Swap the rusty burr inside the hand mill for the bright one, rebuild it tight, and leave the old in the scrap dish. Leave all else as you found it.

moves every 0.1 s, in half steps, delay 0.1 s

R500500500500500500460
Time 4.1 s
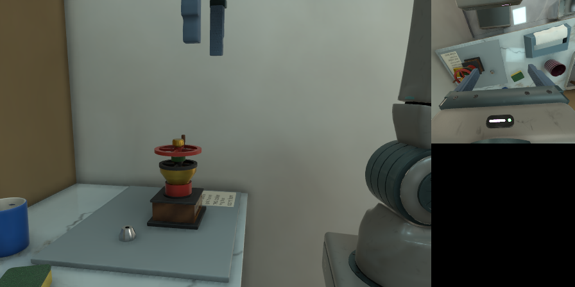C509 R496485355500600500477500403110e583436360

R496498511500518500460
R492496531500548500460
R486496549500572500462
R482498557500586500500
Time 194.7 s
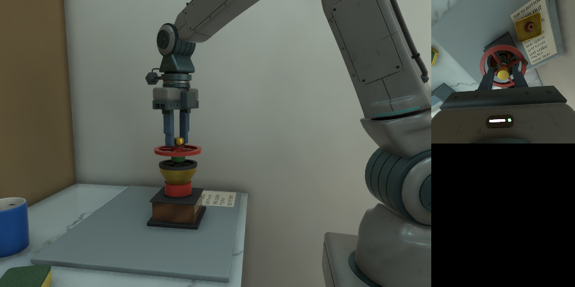C509 R476530420500600500551500586040e540444366

R503498500500398500500
R502498499500382500500
R500500500500376500500
R500500500502376499500
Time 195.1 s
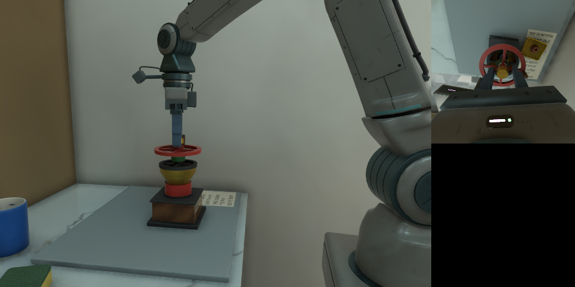C509 R476529420500600500479500598040e542443369

R500500500500376500500
R500500500500376500500
R501500502500376500500
R500498500500376500500
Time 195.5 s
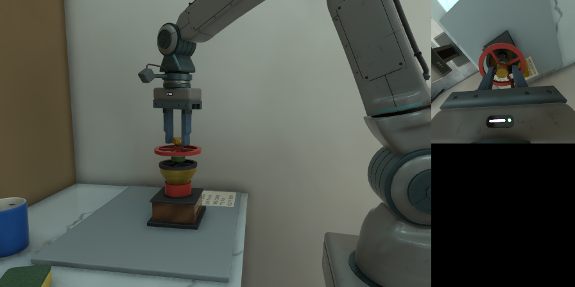C509 R476530420500600500406500535040e545443372

R502498499500376500500
R502500499500376500500
R500500500502376499500
R500500500502376499500
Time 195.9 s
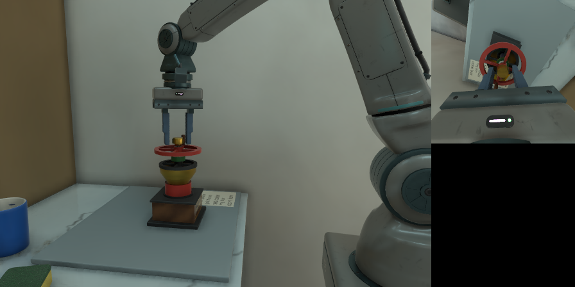C509 R476529420500600500414500449040e546442374

R500500500500376500500
R502500499500376500500
R500498500500376500500
R500498500502376499500
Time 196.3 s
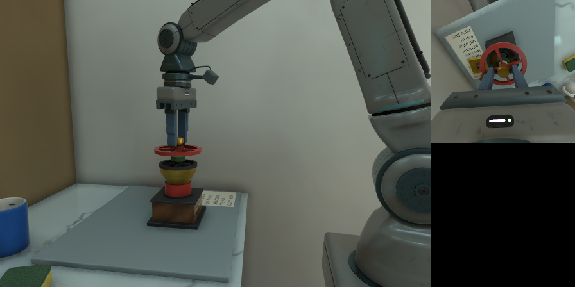C509 R476529419500600500486500401040e548442376

R500500500502376499500
R502500499500374500500
R502500499500374500500
R500500500500376500500
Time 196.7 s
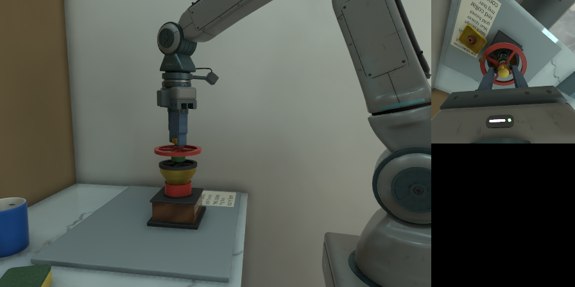C509 R477529419500600500569500427040e549442378

R500500500502376499500
R500500500502376499500
R500500500500376500500
R500500500500376500500
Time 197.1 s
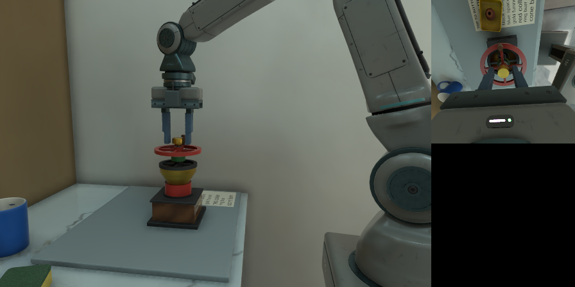C509 R476529419500600500600500507040e550442380

R501500502500376500500
R502498499500388500500
R500498500500422500500
R500500500500454500500
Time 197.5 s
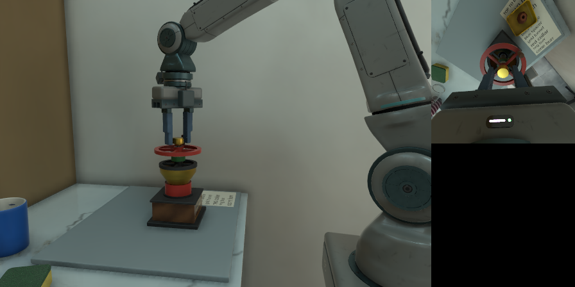C509 R477529419500600500571500571040e551442382

R500500500500470500500
R500502500500474500500e506500513
R500502500500476500500e518504537
R501502502500476500500e527508553
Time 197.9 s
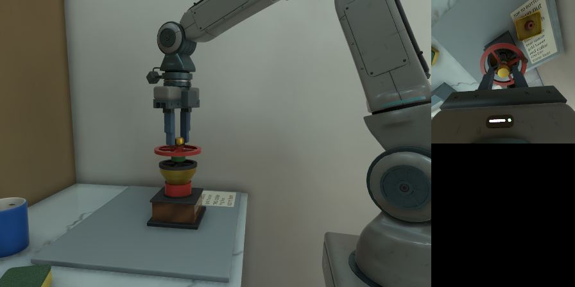C509 R476529419500600500551500586040e553442386

R501498502500482500500e522508542
hold
hold
hold
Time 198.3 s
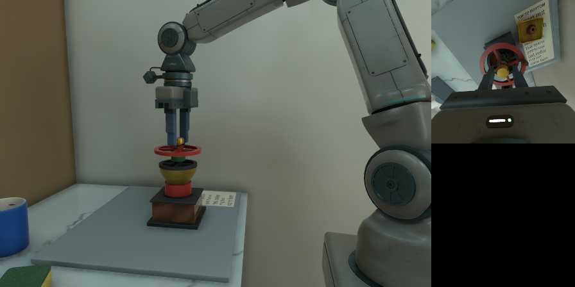C509 R476529419500600500543500590040e556443391

R501500502500500500460
hold
hold
hold
R500500500500504500500
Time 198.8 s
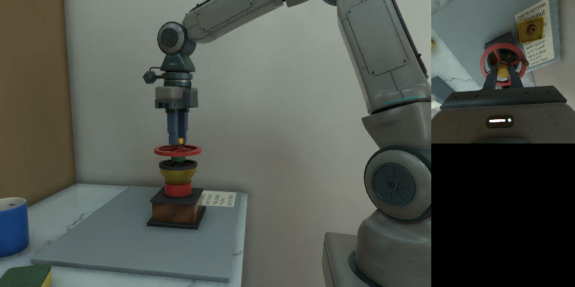C509 R477529419500600500543500590027e556443391

R500500500500528500500
R500500500500562500500
R500500500500592500500
R500500500500612500500
